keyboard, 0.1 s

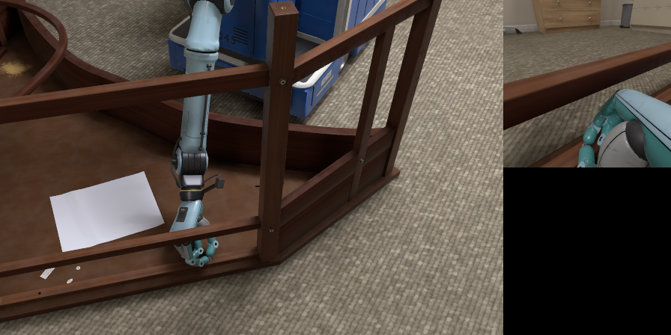R -85 1247 857, 46 83 -32, -57 0 -82, 0, tips 20 44 128, 22 66 130, 7 51 88, -12 48 78, -25 46 71. Camera 1287, 2 72 69, 100 -2 0

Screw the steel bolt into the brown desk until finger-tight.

> e1 thumb 0 4 -2 index 1 -4 -2 middle 0 0 -2 ring 0 0 -2 little 0 0 -1
